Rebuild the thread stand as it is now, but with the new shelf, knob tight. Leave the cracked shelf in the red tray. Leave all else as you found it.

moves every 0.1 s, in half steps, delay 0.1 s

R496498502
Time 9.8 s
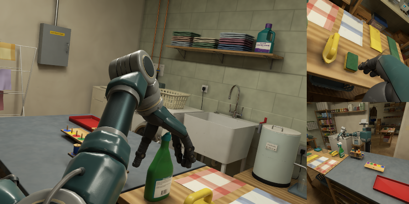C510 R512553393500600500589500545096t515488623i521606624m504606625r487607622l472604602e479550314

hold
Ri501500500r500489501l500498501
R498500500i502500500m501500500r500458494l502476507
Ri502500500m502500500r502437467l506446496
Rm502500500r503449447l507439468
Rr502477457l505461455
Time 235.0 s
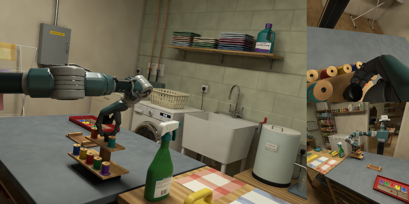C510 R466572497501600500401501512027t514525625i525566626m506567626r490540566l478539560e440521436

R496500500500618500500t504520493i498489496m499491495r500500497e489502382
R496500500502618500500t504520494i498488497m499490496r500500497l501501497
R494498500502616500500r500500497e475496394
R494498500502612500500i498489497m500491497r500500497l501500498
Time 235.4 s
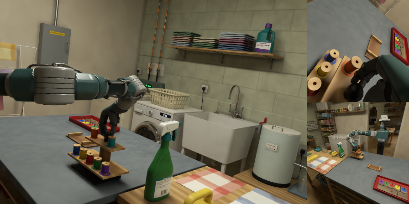C510 R467572497501600499432501573026t514526624i524566625m506567625r490540564l479539558e438521413

R494500502502602500500r500500497l500500498
R496500502502594498500t505520494r500500497l500500498e480490452
R496498502502588498500
R494498502500586500500r500501497l500501498
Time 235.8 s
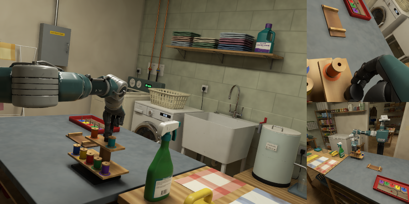C510 R467572497500600499508501600025t514526624i524566625m506567625r490540560l479540555e434520398

R494500502500584500500e498498496
R494500502500586498500e506512510
R494498500500592498500r500501499l500501498e512514524
R494498502500600500500
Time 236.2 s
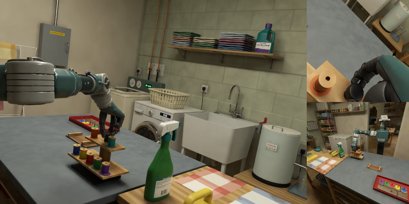C510 R467572497500600500556500583025t514526624i524566625m506567625r490541557l478541553e433519397

R496498502498608500500
R496498502498614498500r499501499
R496498502498618498500e521472604
R496498502498618498500e513466610
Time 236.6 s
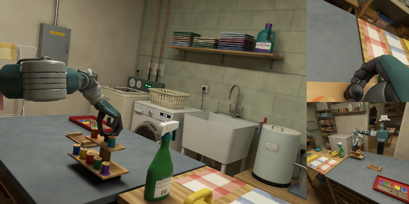C510 R467572497499600501596501527025t515527624i524567626m506567625r490542557l478542551e437517409

R496498502498618500500
R496498500498618500500e503486606
R496498500498618500500e495480600
R496498500498606500500e486468590
